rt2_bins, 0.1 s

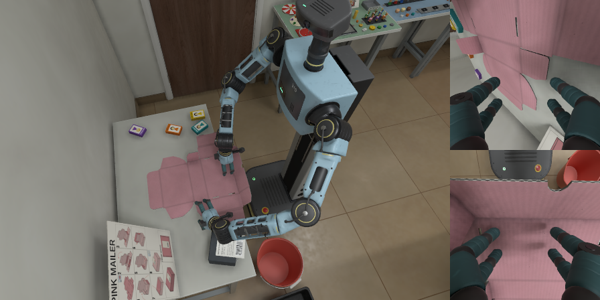R 383 26 834, 0 0 -100, 1 100 0, 71, tips 18 -44 131, 19 44 131, -19 44 131, -19 -44 131. L 545 236 865, 27 -68 -69, 7 72 -69, 71, tips 19 44 131, 19 -43 131, -19 -44 131, -19 43 131. Base. Camera 542 646 2016, -13 -51 -85, -97 26 -1

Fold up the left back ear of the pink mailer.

0 128 128 126 128 128 128 91 128 128 128 128 128 128 128 128 128 128 128 128 128 128 126 128 128 128 93 128 128 128 128 128 128 128 128 128 128 128 128 128 128 128
